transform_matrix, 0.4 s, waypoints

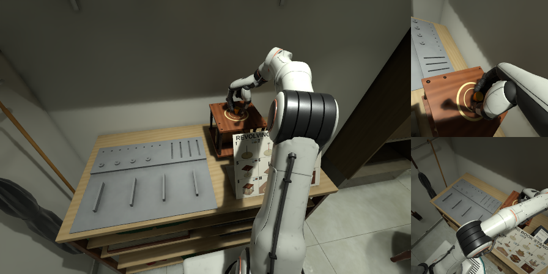R 723 -163 1079, 0 -1 -100, 83 55 -1, 31, tips 21 41 177, 33 92 178, 8 93 178, -14 57 94, -30 56 84. Base. Camera 24 139 1568, 72 -14 -67, -19 -98 0
matrix: -0.551 0.835 0.000 0.723 0.835 0.550 -0.014 -0.163 -0.012 -0.007 -1.000 1.079; gripper: 0.031; thumb: 0.021 0.041 0.177; index: 0.033 0.092 0.178; middle: 0.008 0.093 0.178; ring: -0.014 0.057 0.094; little: -0.030 0.056 0.084
base: 0.000 0.000 0.000

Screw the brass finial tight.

matrix: -0.897 0.442 -0.009 0.724 0.442 0.897 -0.004 -0.165 0.006 -0.007 -1.000 1.078
